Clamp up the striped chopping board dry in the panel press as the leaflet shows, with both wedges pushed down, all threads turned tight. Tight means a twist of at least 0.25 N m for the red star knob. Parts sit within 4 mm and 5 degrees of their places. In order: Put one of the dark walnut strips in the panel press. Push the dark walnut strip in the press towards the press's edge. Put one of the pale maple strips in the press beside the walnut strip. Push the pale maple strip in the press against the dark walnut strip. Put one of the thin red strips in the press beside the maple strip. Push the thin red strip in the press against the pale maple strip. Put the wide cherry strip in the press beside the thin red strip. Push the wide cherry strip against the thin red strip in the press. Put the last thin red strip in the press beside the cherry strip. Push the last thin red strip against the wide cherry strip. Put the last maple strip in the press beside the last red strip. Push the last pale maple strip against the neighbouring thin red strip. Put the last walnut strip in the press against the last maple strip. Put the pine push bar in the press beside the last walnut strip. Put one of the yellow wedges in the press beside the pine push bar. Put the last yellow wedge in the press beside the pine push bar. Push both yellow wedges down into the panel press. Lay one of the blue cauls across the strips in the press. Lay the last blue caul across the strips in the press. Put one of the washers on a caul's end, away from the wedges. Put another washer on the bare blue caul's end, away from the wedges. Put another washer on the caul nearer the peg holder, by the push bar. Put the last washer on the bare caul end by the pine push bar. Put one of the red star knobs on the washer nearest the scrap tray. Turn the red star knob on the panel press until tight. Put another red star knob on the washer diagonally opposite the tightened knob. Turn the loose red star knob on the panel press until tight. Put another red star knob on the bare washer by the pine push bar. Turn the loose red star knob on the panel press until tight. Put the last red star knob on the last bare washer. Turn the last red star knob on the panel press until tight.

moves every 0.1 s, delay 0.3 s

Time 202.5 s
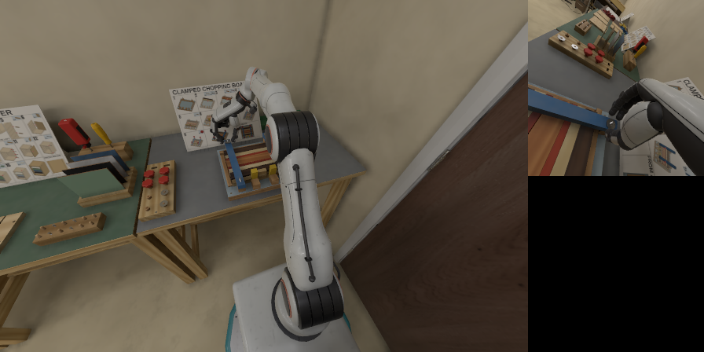C546 R452623426494600505400494493032t521540677i534593678m509593678r486557594l470555584e512554330 E481547

R468503458500507499500
R468503457499507500500
R468503457499507500500
R468503458499508500500
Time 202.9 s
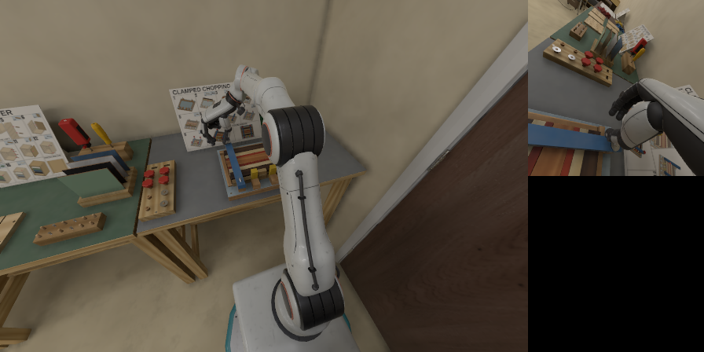C546 R443620414495600504400495500031t521541677i534592678m509593678r486557594l470555584e510546319 E481547

R467503458499508500500
R468503458499507500500
R468503457499507500500
R469502458500507500500
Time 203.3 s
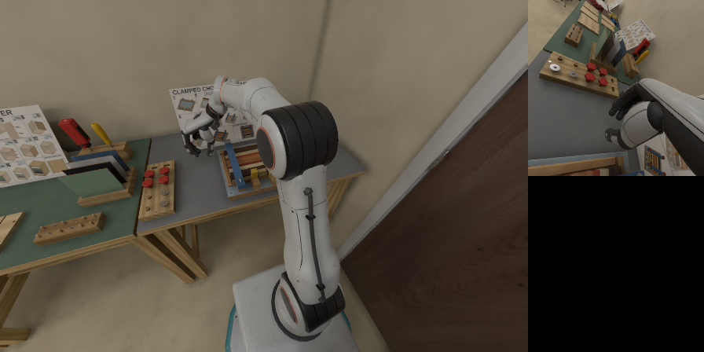C546 R431621398497600503401496510031t521541677i534592678m509593678r486557594l470555584e509539304 E481547

R468503458499507500500
R469503458499507500500
R470503459499507500500
R474506464499506500500
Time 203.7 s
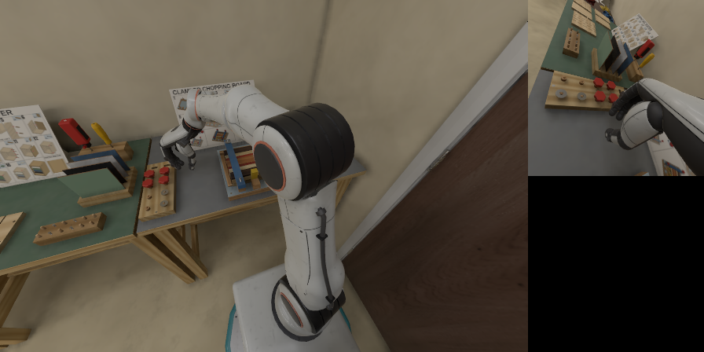C546 R415624378499600502403498524031t521541677i534592678m509593678r486557594l470555584e509535293 E481547

R479509473500504500500
R489514485500502501500
R497515495
R501510500
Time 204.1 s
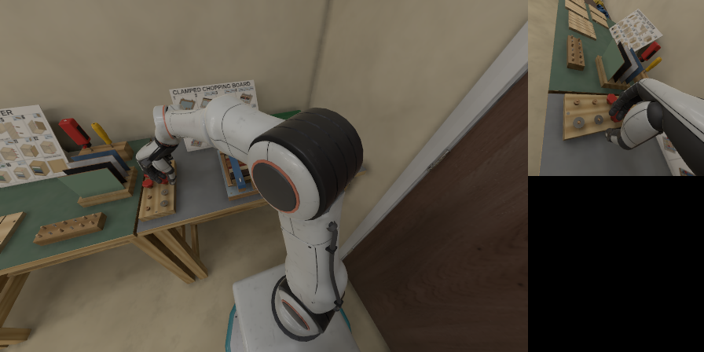C546 R402626361500600501406500534031t521541677i534592678m509593678r486557594l470555584e508534287 E481547

hold
hold
hold
hold
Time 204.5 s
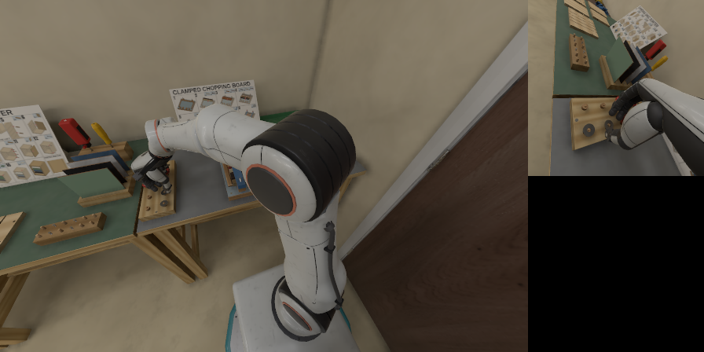C546 R399632357500600501407500536031t521541677i534592678m509593678r486557594l470555584e507534287 E481547

hold
R502498500
hold
R502499500
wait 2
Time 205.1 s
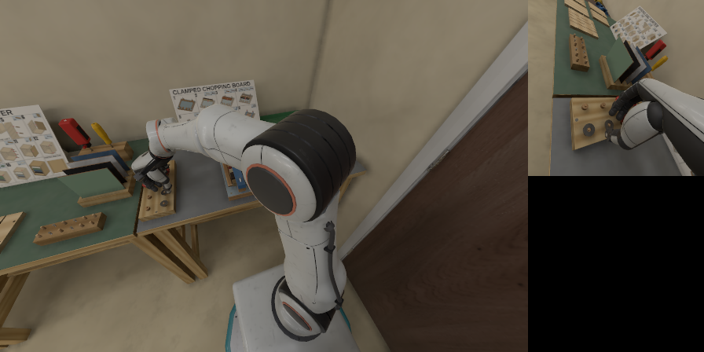C546 R399632357500600501407499536031t521541677i534592678m509593678r486557594l470555584e507534287 E481547

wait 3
R502505500500500501500
R502511499
R502512499500500501500
R501509500
hold
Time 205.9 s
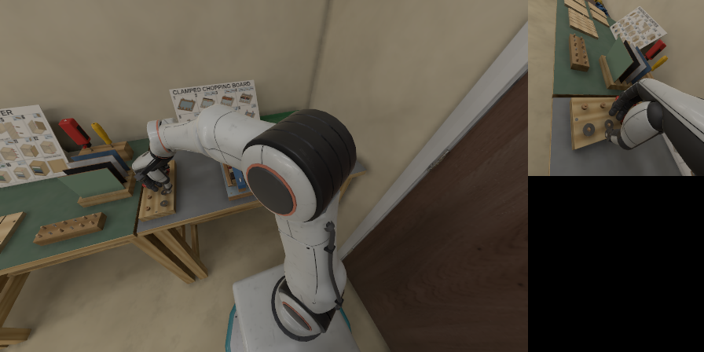C546 R399633357499600501406499535031t521541677i534592678m509593678r486557594l470555584e507534287 E481547

R502501500
hold
hold
Rt500504500i500496500m500497500
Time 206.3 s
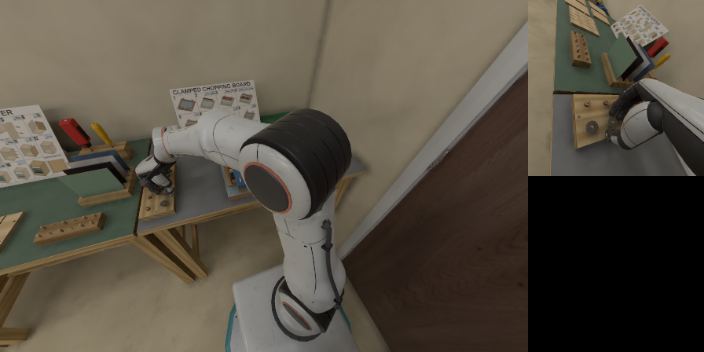C546 R399637357498600501406498535030t521541677i534592678m509593678r486557594l470555584e506534288 E481547

Rt500506500i500494500m500491500
R501500500i500493500m500490500
Rt500507500i500493500m500494500
Rt500504499i500498499m500500499
Rt500508497i499497498m500499498r500500498l500500499
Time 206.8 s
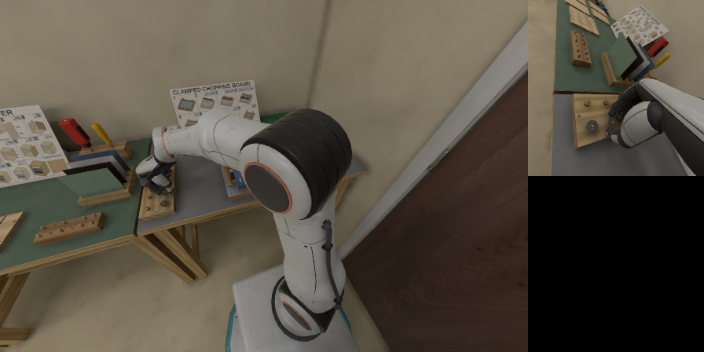C546 R399637357498600501406498535022t521544677i534588679m509587678r486557594l470555584e506534288 E481547

Rt501512496i499496498m500497498r500500496l501500496
Rt501512496i499495498m500495498r500500496
Rt501511497i499494498r500500496l501501496
Rr500500496l501501496
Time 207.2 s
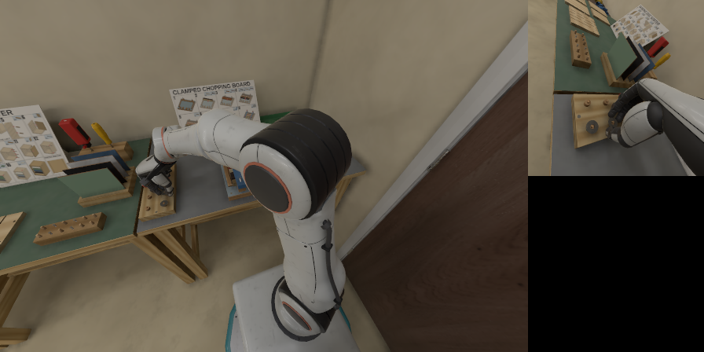C546 R399637357499600501406498535020t521545677i534586678m509586678r486557593l470556584e506534288 E481547

Rr500500496
Rt501507499i499495499m500497499r500501496l500501497
Rr500501496l500501497
Rr500501496l500501497
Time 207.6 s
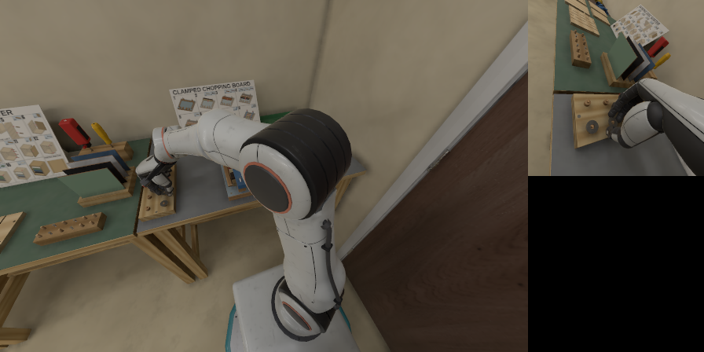C546 R399637357498600501406498535019t521546676i534587678m509585678r486557588l470556578e506534288 E481547

Rt501508498r500501497l500501497
R501498499t501510497i499493498m499496498r499501497
R501489499r499502498l500501498
R504478500t501509498i499494498m500497499l500501499
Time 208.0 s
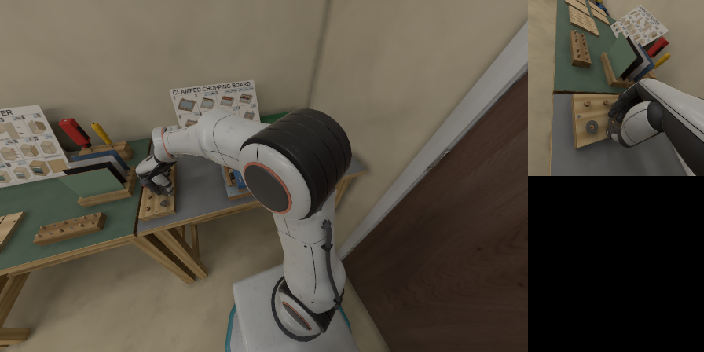C546 R399637357498600501407498535019t521546677i534587678m509585678r486557583l470558575e506534288 E481547

R518473503500503500500t501508498r500502499
R534476506500505500500r500502499
R546483507500506500500
R550489508500507500500t501510497
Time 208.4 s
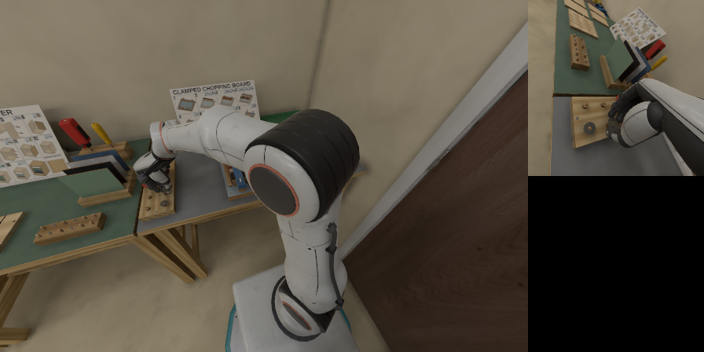C546 R401631357498600501407498536019t521546677i534586678m509585678r486559580l469559572e508534287 E481547

R552492509499508499500t501511497m500496498
R553491509499508499500
R554491509500507498500i499493498
R553492509500507498500
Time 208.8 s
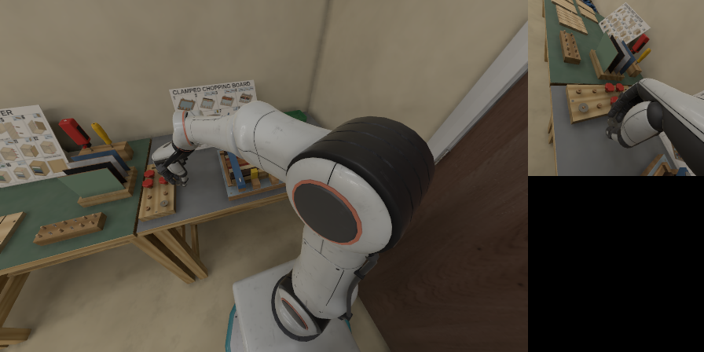C546 R419625361497600501411497545019t521546677i534587678m509585678r486561580l469559572e519531278 E481547

R553492509499507498500
R553492509499507498500
R552492509500507498500
R552492509500508498500
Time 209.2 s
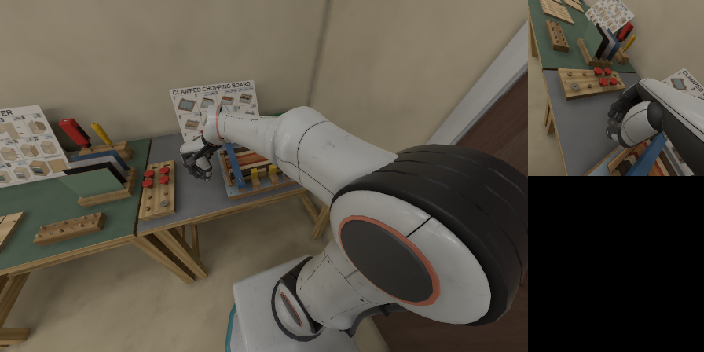C546 R442621365497600501416497555019t521546677i535586678m509585677r486561580l469559572e527531268 E481547

R553492509499508498500
R552492509499507498500
R552493509499507498500
R553492509499507498500m499499500
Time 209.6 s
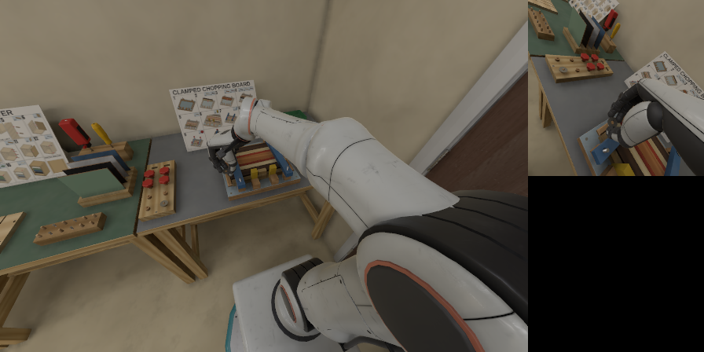C546 R464618369497600501423497564018t521547677i534586678m509585677r486561580l469559572e530532258 E481547

R543494508499506498500t499495503i500502502m500500502r500496514l501496512
R521497504t499495502i500503501m500502501r500496513
Rt499494502i500503501m500502501r500498511
R500500500500500498500t500499500i501500500m500500501r500500503
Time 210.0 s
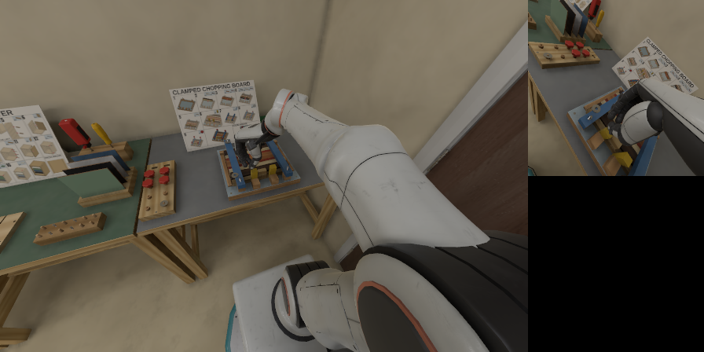C546 R483614372497600501429497571003t522556674i533580676m509581676r486561580l469559572e527533252 E481547

Ri500499501
R500500500500500500500t500501500r500500501
Ri500499500
hold
